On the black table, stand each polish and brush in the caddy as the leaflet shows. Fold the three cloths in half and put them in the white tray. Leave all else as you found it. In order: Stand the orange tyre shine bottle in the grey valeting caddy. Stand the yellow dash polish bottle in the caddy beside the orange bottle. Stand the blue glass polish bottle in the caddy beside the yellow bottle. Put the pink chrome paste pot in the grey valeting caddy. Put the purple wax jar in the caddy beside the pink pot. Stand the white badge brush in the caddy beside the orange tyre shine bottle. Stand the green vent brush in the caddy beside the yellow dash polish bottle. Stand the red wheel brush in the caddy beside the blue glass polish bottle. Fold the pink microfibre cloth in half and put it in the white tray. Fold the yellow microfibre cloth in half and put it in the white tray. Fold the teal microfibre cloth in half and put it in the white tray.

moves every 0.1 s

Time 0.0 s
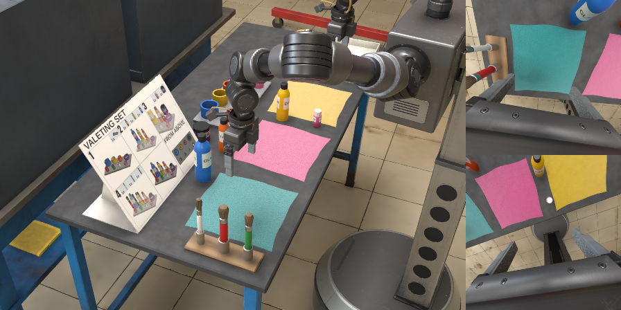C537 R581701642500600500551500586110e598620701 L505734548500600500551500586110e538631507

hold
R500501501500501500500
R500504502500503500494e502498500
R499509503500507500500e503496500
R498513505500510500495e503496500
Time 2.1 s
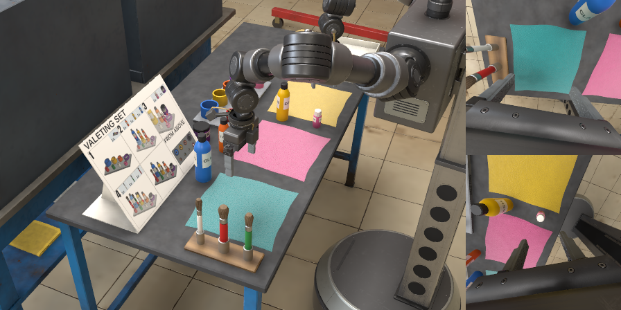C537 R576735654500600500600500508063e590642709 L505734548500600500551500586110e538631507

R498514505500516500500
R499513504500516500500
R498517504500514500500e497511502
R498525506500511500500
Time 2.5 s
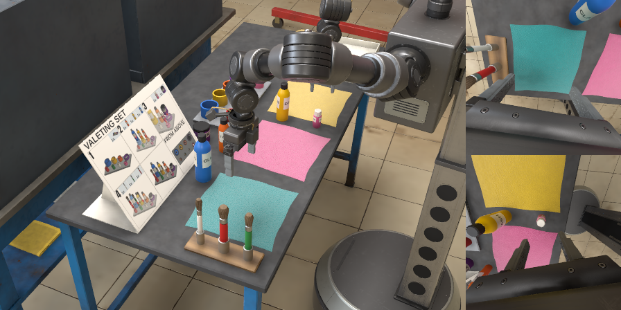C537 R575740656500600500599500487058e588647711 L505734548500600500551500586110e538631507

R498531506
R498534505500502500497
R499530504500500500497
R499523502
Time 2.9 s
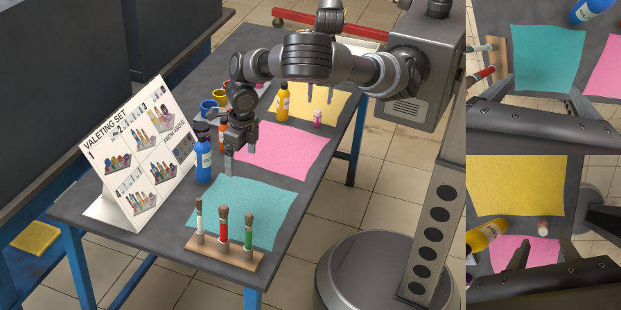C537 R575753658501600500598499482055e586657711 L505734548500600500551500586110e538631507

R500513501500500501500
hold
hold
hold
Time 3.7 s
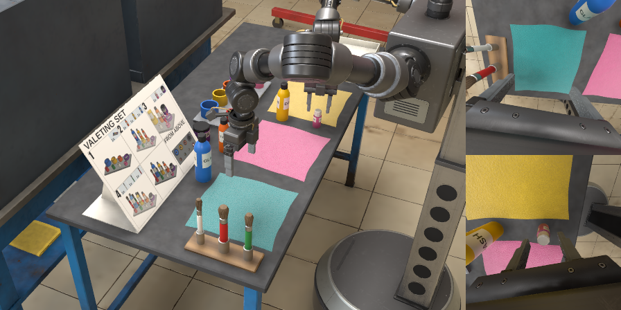C537 R575762658500600500598500482055e585664711 L505734548500600500551500586110e538631507

R500525500
R500520500
R500511499
hold
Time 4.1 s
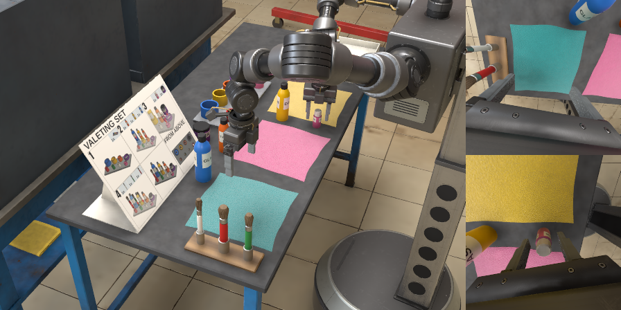C537 R574769658500600500598500482055e584670710 L505734548500600500551500586110e538631507

hold
hold
R500500501500500500495
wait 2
R501500500500500500495
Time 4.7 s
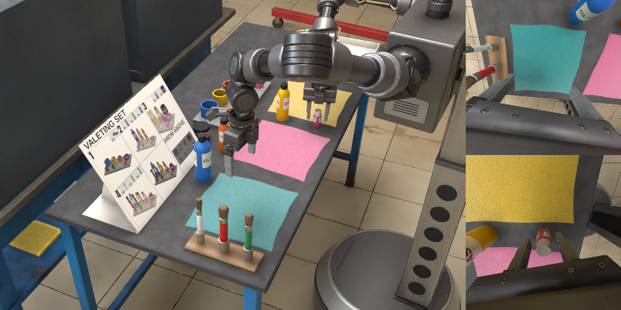C537 R574769659500600500598500482050e584671710 L505734548500600500551500586110e538631507

R501500500500500500495
R501500500500500500495
R500500500500500500495
R500500500500500500495
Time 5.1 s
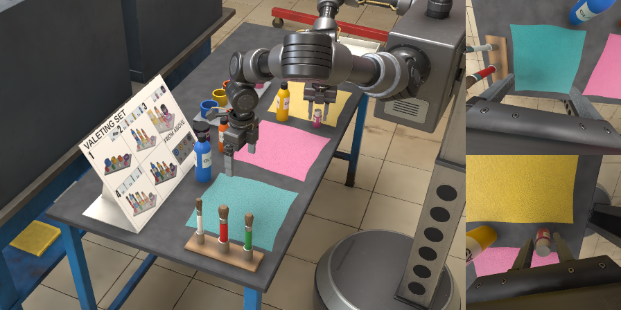C537 R575769658500600500598500482040e584671711 L505734548500600500551500586110e538631507

R500500500500500500495
R500500500500500500495
R500500500500500500495
R500500500500500500495
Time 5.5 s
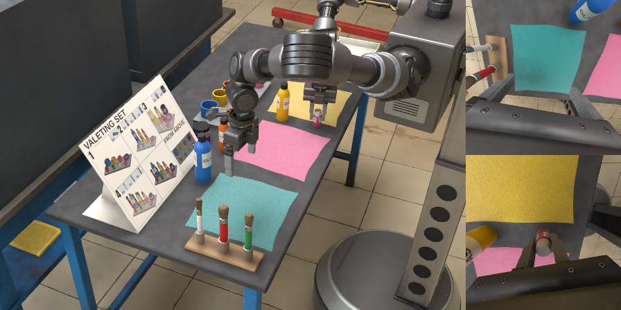C537 R574769658500600500598500482030e584671710 L505734548500600500551500586110e538631507

R500500500500500500495
hold
hold
R500500500500500500495
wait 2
R500497500 L500497500
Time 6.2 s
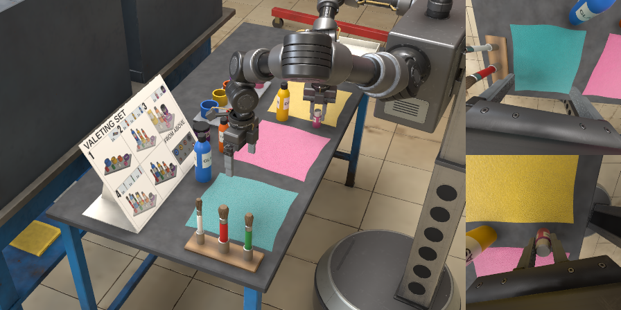C537 R574769658500600500598500482028e584671710 L505734548500600500551500586110e538631507

R500491500e500489500 L500491500e500491500
R501483500e500481500 L501483500e500482500
R501475500e500474500 L501475500e500476500
R501471500e501472501 L501471500e502474500
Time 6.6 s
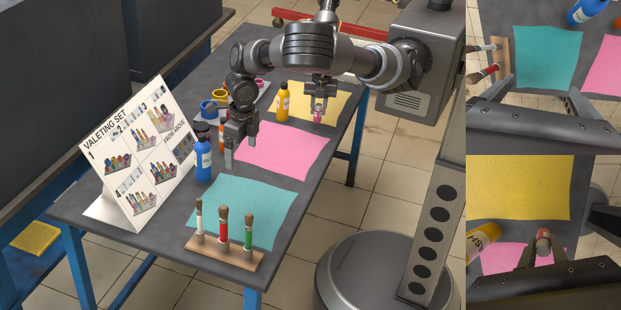C537 R575762658500600500598500482028e584664710 L505726548500600500551500586110e538625506

R500473500e501474501 L500473501e501476500
R500477500e500477501 L500477500e500477500
R500478500e500478500 L500478500e499477500
R500481500e500479500 L500481500e498478500
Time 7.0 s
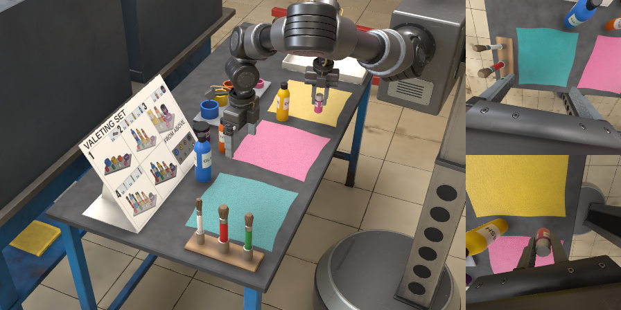C537 R574752658500600500598500482028e584654710 L505716548500600500551500586110e539616506

R500488500e500486500 L500488500e497486501
hold
hold
hold
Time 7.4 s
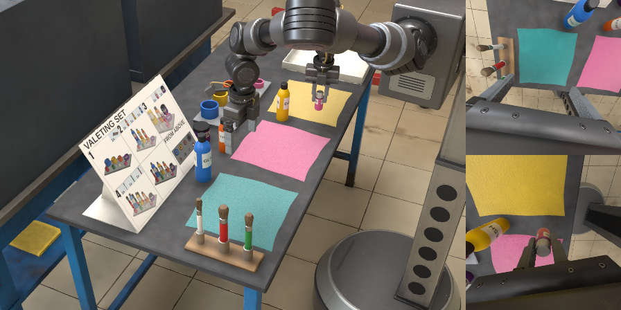C537 R574751658500600500598500482028e584651710 L505715548500600500551500586110e538612507

hold
hold
R503498505
R505497511
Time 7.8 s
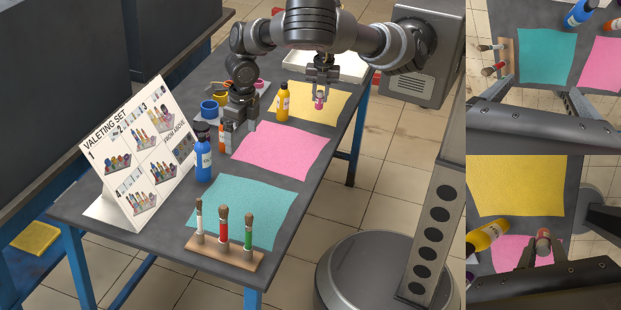C537 R575750659500600500598500482028e584651711 L505715548500600500551500586110e538612507

R508495522
R510493530
R513492537 L501499501
R516491541
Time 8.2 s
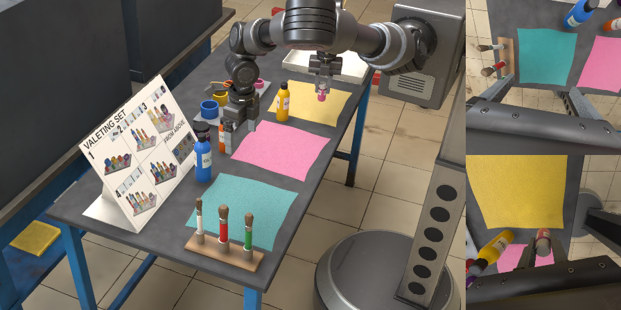C537 R579748671500600500598500482028e590649721 L505715548500600500551500586110e538612506

R517491542
R516490542
R516490542
R516491543e535488535
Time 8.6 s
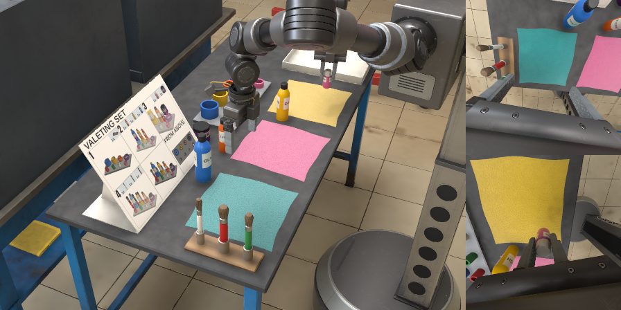C537 R585744688500600500598500482028e601645736 L505715548500600500551500586110e538612506

R516491543e537488533
R516491542e539489532
R516490541e539490528
R515491542e541491527
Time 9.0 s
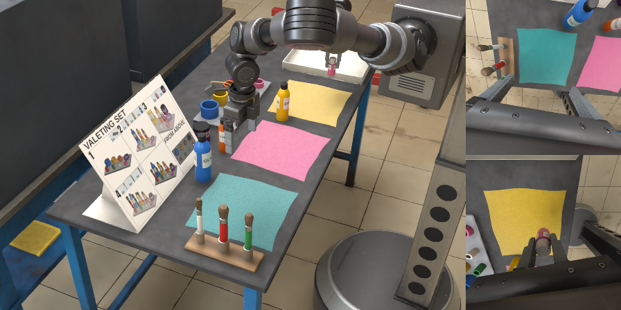C537 R592740704500600500598500482028e616641748 L505714548500600500551500586110e538612506

R514491539e539493523
R513492535e536494519
R510494526
R507496517
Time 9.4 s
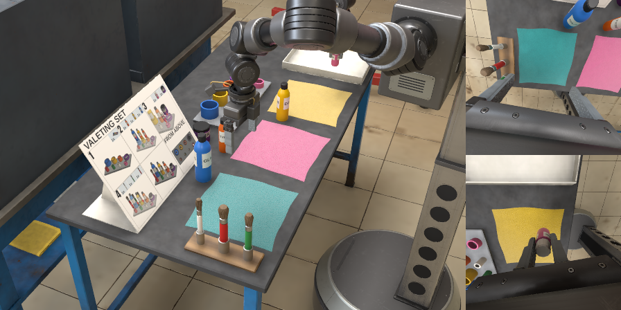C537 R596738717500600500598500482028e631638756 L506714548500600500551500586110e538612506

R503498508
hold
hold
hold
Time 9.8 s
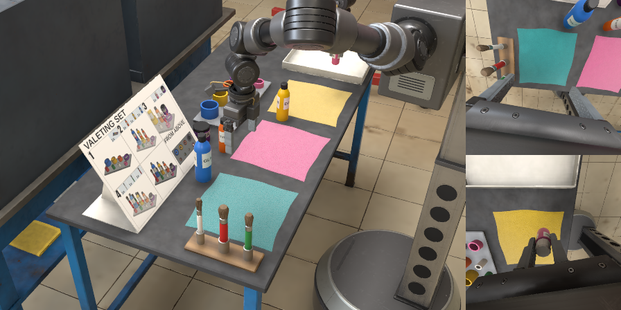C537 R597737718500600500598500482028e633638757 L505715548500600500551500586110e538612506

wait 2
L500500499
L500499497
L500499494501499501500
L500498492
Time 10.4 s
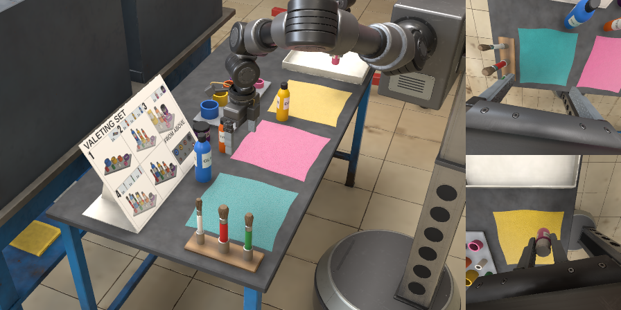C537 R597737718500600500598500482028e632638757 L505714547499600501550500586110e539613505

L500498490502498501500
L500498488502498501500e510502487
L500498487502498502500e512503485
L501499486503499502500e514504483
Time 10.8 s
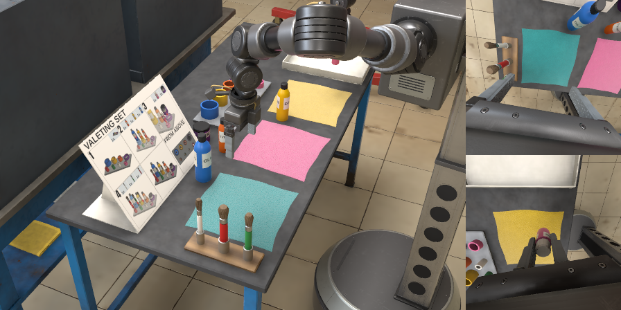C537 R597737718500600500598500482028e632638757 L505714543498600503549498587110e543614500

L502501486503498502500e514509481
L503502486504498501500e514512480
L504503488504499501500
L504505490505500501500
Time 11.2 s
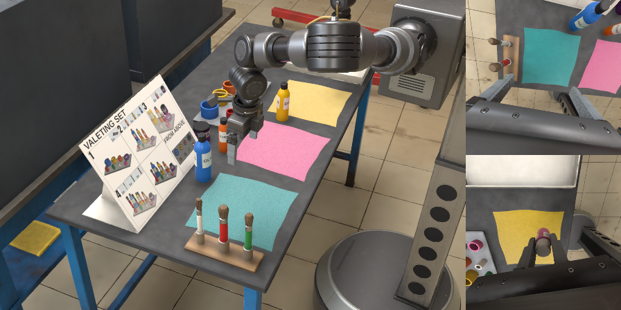C537 R597737718500600500598500482028e633638757 L506714537496599509547494588110e549618492

L505508492506500501500
L505510495507501501500e514525479
L506511500507502501500e512529480
L506513504507503501500e509531483
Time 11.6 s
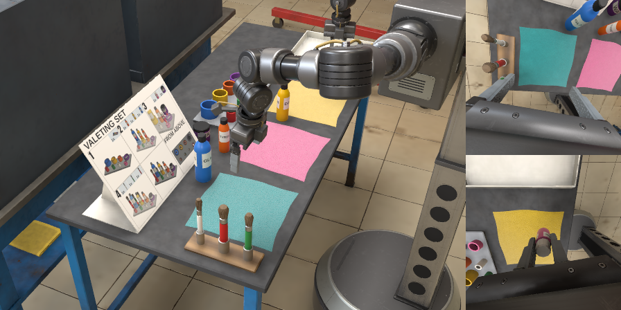C537 R597737718500600500598500482028e633638757 L509718536495598518548486586110e554627484

L506515509507504500500e506533485
R500500501 L505515514508506500500e503533489
L504515520508507501500e499534494
L504514525508509501500e497534495
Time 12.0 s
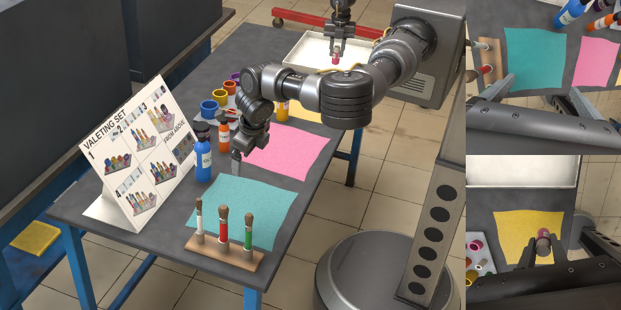C537 R597737718500600500598500482028e633638757 L510724541496596529555478580110e555640479

L504513529508510501500e493535499
L502511533507512502500e488533504
L501509537507513503500
L501507539506514503500
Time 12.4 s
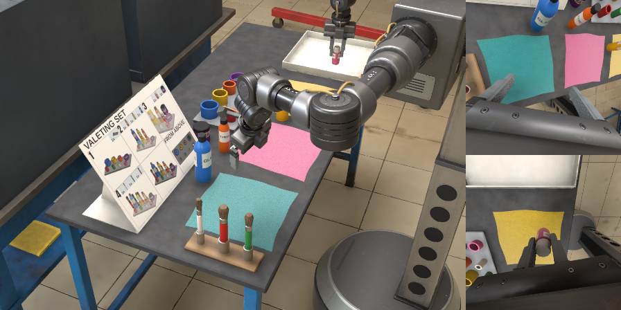C537 R597737718500600500598500482028e633638757 L511729555499592539568472568110e551653481

Re501500500 L500503541505515504500e480523515
L499500542504517505500e476520519
L498496542504518506500e474511521
L499495541503519506500e473509524
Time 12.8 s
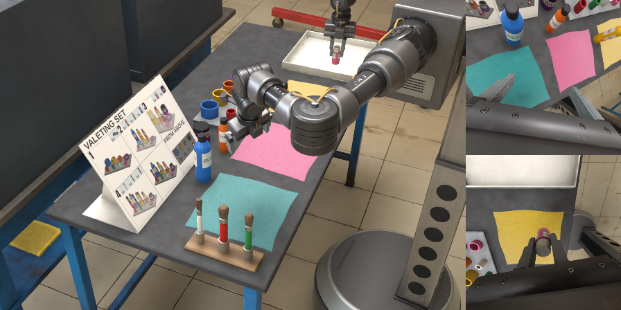C537 R597737718500600500598500482028e633638757 L511729571502590544583474549110e543661488

L499494535501518507500e474503524
L500495531499519507500e475499525
L500495525497520508500e475495526
L500497519495521508500e476490526
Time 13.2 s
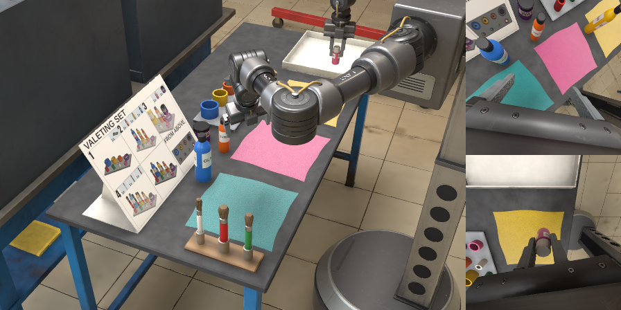C537 R597737718500600500598500482028e633638757 L511727582505591541595484525110e533661497

L500499512493522507500e479486525
L499499505491522507500e482483524
Re500499500 L498499500490521507500e484482522
L497499495490520507500e487482519
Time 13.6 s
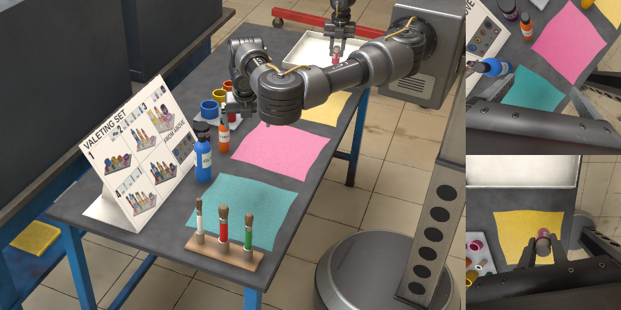C537 R597737718500600500598500482028e633638757 L510727584506596528600494497110e526655507

L496499492490518506500e490480519
L495497489490516505500e492479516
L494496488490515505500e493479515
L493494488490514504500e494479513
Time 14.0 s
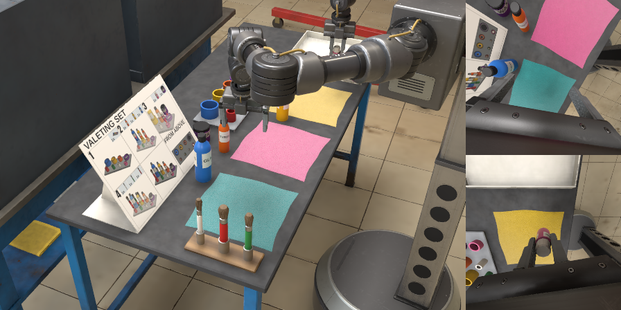C537 R597737718500600500598500482028e633638757 L508725580504599514597499476110e522647513

L493495488491512504500e495482513
L493494488492510503500e497485510
L494494490493508503500e498486507
L495496491494506502500e498490507
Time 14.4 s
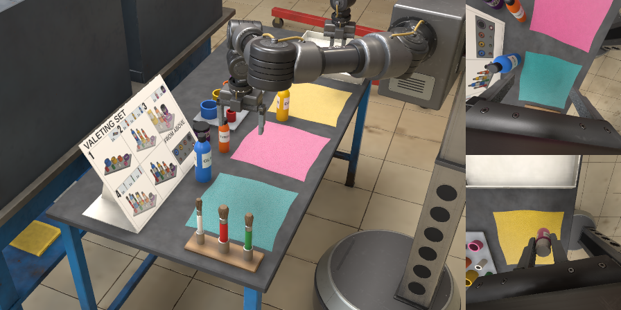C537 R597738718500600500598500482028e633638757 L505723575501600503593500463110e521641517

L497496493496504502500e499492506
L498497495497502501500e499495503
Le500497501
L499499500500501500500
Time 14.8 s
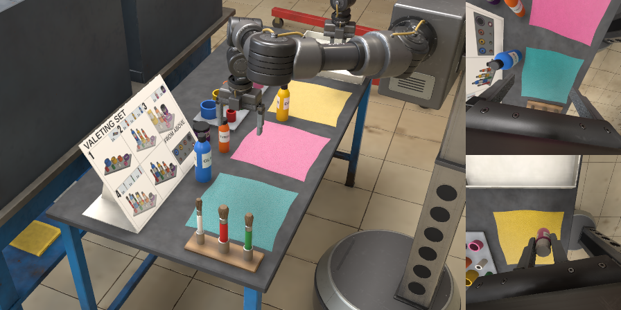C537 R597737718500600500598500482028e632638757 L505723574500600500592500460110e520638518

L500500500
hold
hold
hold
B500500494
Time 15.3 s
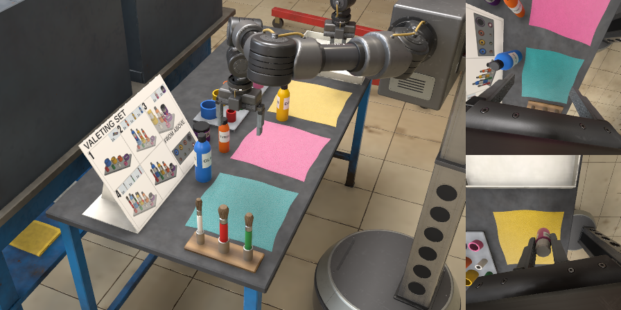C537 R597737718500600500598500482028e633638757 L505722574500600500592500460110e521638518

B500500484
B500500471
R502500501499500500500 L500499502 B500500461
L501499503 B500500451
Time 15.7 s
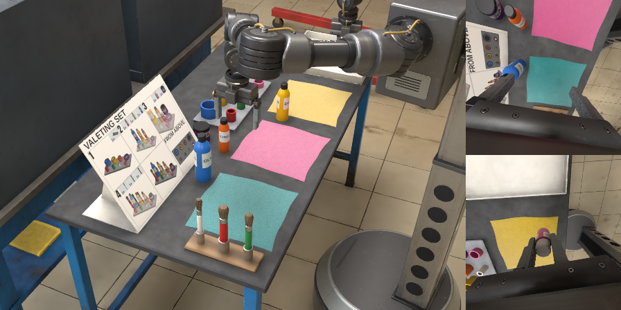C537 R605737722500600500597500474028e644638758 L502723585500600500588500453110e514638528

B500500442
L501500501 B500500434
B500500429
R501500500 L500500501 B500500425
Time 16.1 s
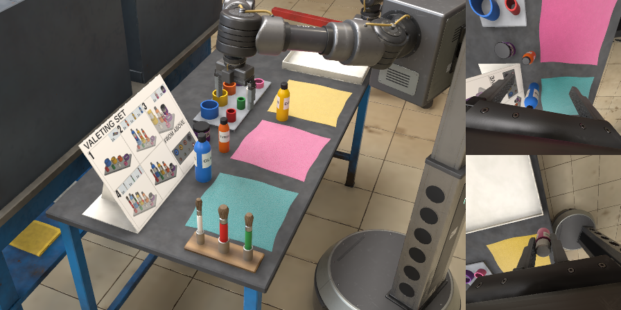C537 R628737729500600499590500456028e674638757 L501723615500600500578500437110e502638556

B500500422
B500500422
B500500422
B500500425
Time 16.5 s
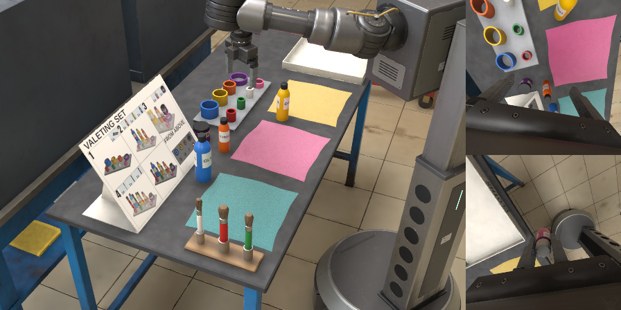C537 R658738731500600499577500436028e708638748 L507723650500600500561500421110e494638593

B500500430
B500500436
B500500444
B500500453
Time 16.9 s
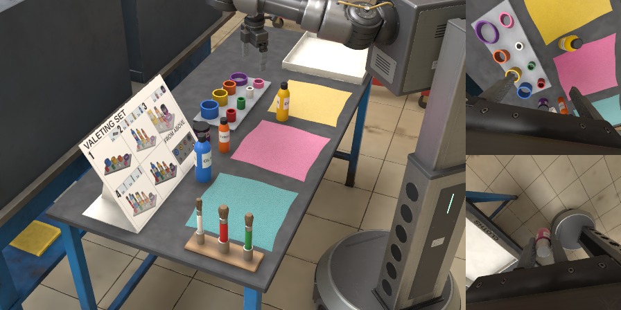C537 R682737728500600500563500423028e735638734 L519723677500600500544500410110e495638624

R499499500 L499500498 B500500463
B500500473
B500500485
R498500500 L499500499 B503500496
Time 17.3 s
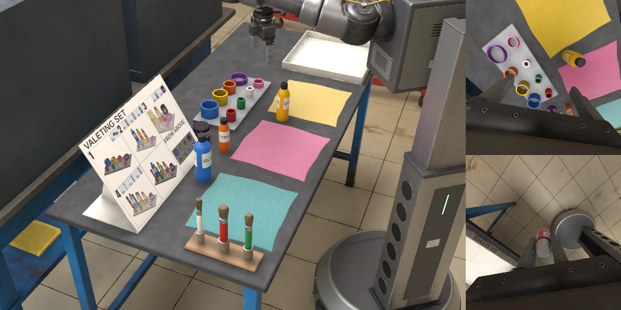C537 R692737725500600500557500418028e745638727 L525723688500600500536500407110e497638637

B512500501
B526500501
B540500500
L499502505 B551500500
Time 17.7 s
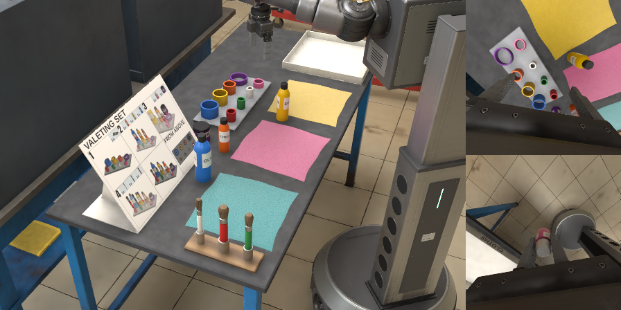C537 R689737734500600500557501418028e742638737 L522722696500600501536501407110e494638647

R500502505 B558500501
B560500501
B558500501
B552500500
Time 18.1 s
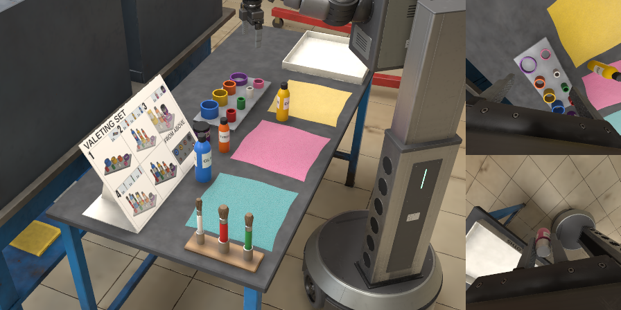C537 R683738760500600499557500418028e736638761 L516723722500600500537500407110e488638671

B543500500
B530500500
B516500500
L501498496 B505500503
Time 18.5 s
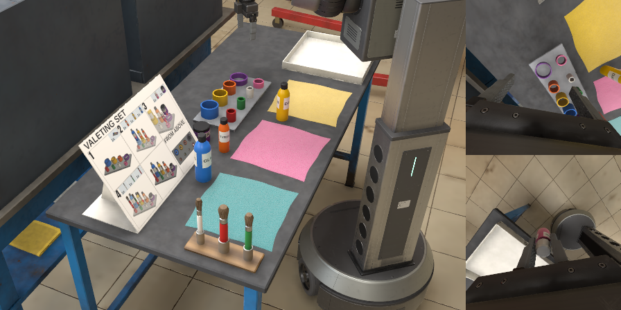C537 R679738774500600499557499418028e732638775 L512723736500600500537499407110e484638684

B500500511
B499500524
B499500536
R497501502 L498502501 B500500546
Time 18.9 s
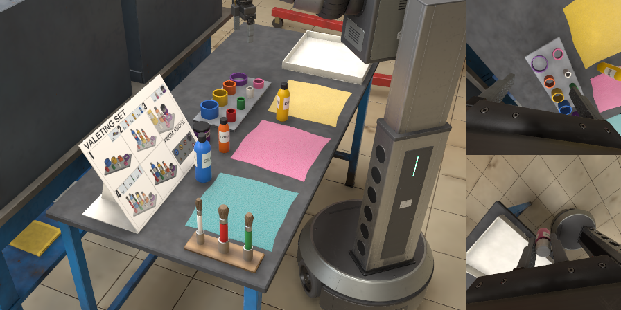C537 R672737775499600500562500421028e725638780 L508722726500600500542500409110e483638674

R497500501 B500500554
L499500498500499500500 B500500562
L500499497 B500500570
B500500575
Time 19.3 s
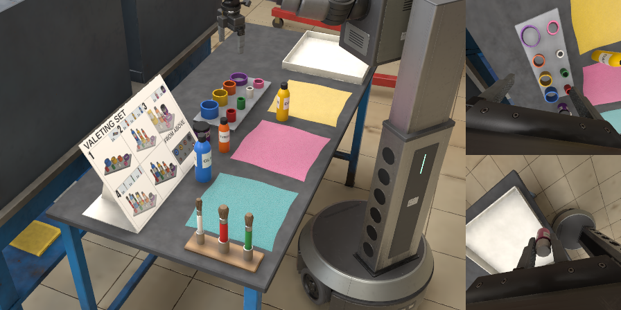C537 R649737779500600499575500434028e700638793 L496723701500600500559500419110e482638645

B500500577
R499500500 B500500579
B500500578
B500500576
